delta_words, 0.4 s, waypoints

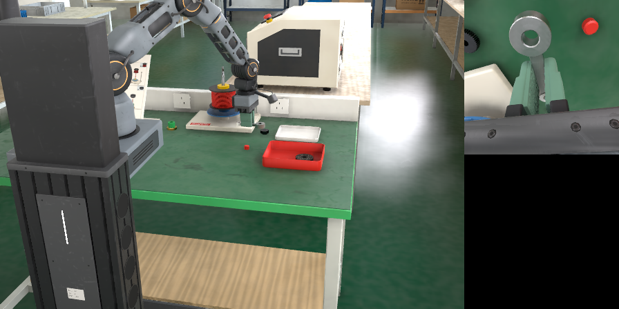R 41 578 1683, 3 100 0, -37 1 -93, 11. Base. Camera 651, -1 38 92, 100 2 0

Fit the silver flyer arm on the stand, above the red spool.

R left 70 up 109 away 74 ccw 14 tipleft 1 close 5
